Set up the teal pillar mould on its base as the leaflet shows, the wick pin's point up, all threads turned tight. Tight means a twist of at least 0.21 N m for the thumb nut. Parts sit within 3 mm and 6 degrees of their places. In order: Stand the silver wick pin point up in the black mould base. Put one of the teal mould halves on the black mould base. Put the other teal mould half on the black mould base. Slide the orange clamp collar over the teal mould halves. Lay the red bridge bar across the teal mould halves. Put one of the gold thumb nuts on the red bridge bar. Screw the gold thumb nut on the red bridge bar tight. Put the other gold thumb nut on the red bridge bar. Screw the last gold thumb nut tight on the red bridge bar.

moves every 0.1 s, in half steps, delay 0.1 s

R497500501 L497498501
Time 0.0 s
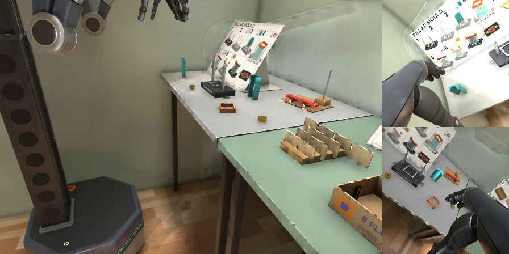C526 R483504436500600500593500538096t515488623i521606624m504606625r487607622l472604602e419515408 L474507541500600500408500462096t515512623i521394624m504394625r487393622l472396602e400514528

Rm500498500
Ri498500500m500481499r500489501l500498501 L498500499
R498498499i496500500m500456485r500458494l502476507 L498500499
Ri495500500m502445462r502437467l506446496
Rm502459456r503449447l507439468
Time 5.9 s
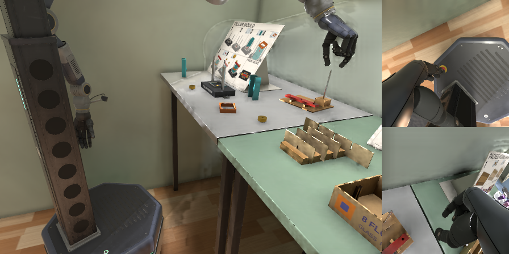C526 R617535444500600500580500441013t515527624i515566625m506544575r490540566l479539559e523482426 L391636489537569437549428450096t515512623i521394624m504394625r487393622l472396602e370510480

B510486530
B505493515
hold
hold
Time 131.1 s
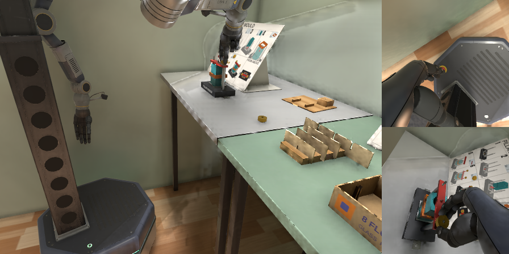C526 R536542488499600500508500600019t515531624i524564625m506566625r490541557l478542551e486497404 L383637501526569432540428443096t515512623i521394624m504394625r487393622l472396602e360511495

R497500501501604498500m500493498
R497500501501604498500
R497500501498606499500t502514496i499493498m499491497
R497500501497608501500t503520494i499490498m499489496e492520565
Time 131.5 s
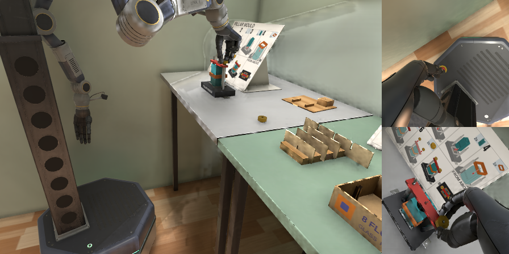C526 R536542488499600501577500564020t515530624i523564625m507565625r490543556l478542551e471508409 L383637501526569432540428443096t515512623i521394624m504394625r487393622l472396602e360511495

R497500501498610499500t503522493i499489497m499489495
R498500499498610499500t503521493e545490569
R498500499497610501500t502518494i498492497m500490496
R498498499496602500500t502515495i498493498m500492497
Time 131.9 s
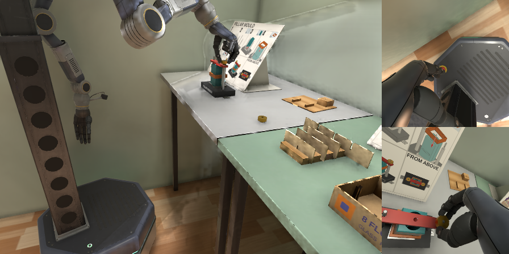C526 R536543488499600502599501487019t515530624i524563625m506565625r490543556l478542551e474510423 L383637501526569432540428443096t515512623i521394624m504394625r487393622l472396602e361511495

R497498501496586498500t501514496i498494498
R497498501498564499500t501507498i500497499m500496499
R496498498500538500500t500501500i501500500m500499500e519482531
R496498498500508500500t500499500i501501500m500501500
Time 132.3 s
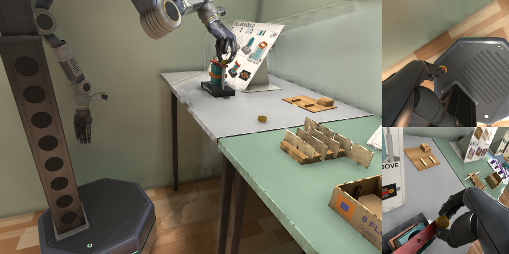C526 R536543489500600500570500429020t515530624i524564625m506565625r490543556l478542551e482505439 L383637501526569432540428443096t515512623i521394624m504394625r487393622l472396602e360511495

R498498499500476500500t500498500i500502500m500502499
R498500499500444500500t500497500i500503500m500503499
R496500498499414502500t500494500i500506500m500506500r500499502l500499501
R497500496500398500500t500494500m500504500r501497503l501497503e454526419
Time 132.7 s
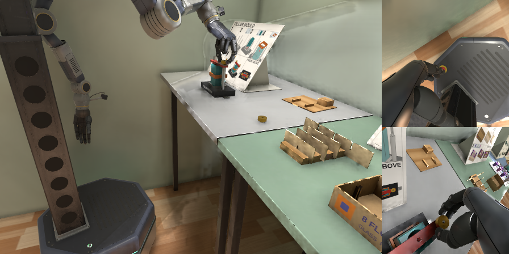C526 R536543489500600500580500440025t515527624i524566625m506568625r490543556l478542551e481506435 L383637501526569432540428443096t515512623i521394624m504394625r487393622l472396602e361511495

R497498496500392500500t500496500i499504500r500498506l500499504
R496498498500392500500r500499504l501499503
R497498501503392499500l500501504e470502437
R498498499503392499500r500500502l501499504
